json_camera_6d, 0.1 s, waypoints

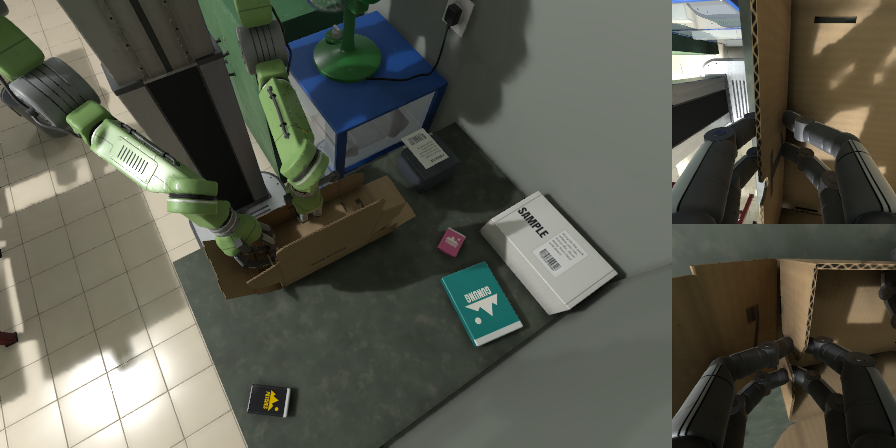R -168 74 785, 33 48 81, 82 -58 1, 0, tips 18 3 139, 18 15 144, -18 10 147, -18 -2 142. L -84 -39 868, -10 29 95, 48 85 -21, 0, tips 18 4 144, 18 -9 146, -18 -10 145, -18 3 145. Base. Camera 799, 2 -42 -91
{"right": {"position": [-0.168, 0.074, 0.785], "rotation": [-0.471, -0.659, 0.586, 0.817, -0.577, 0.008], "gripper": 0.000, "thumb": [0.018, 0.003, 0.139], "index": [0.018, 0.015, 0.144], "middle": [-0.018, 0.010, 0.147], "ring": [-0.018, -0.002, 0.142]}, "left": {"position": [-0.084, -0.039, 0.868], "rotation": [0.870, -0.440, 0.224, 0.484, 0.849, -0.212], "gripper": 0.000, "thumb": [0.018, 0.004, 0.144], "index": [0.018, -0.009, 0.146], "middle": [-0.018, -0.010, 0.145], "ring": [-0.018, 0.003, 0.145]}, "base": [0.000, 0.000, 0.000]}

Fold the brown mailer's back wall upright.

{"right": {"position": [-0.182, 0.106, 0.781], "rotation": [-0.515, -0.643, 0.567, 0.791, -0.611, 0.026], "gripper": 0.000, "thumb": [0.018, 0.023, 0.123], "index": [0.018, -0.008, 0.133], "middle": [-0.018, -0.036, 0.111], "ring": [-0.018, 0.036, 0.110]}, "left": {"position": [-0.106, -0.009, 0.854], "rotation": [0.875, -0.431, 0.221, 0.475, 0.854, -0.211], "gripper": 0.000, "thumb": [0.018, -0.011, 0.136], "index": [0.018, 0.018, 0.130], "middle": [-0.018, 0.019, 0.129], "ring": [-0.018, -0.022, 0.130]}, "base": [0.000, 0.000, 0.000]}
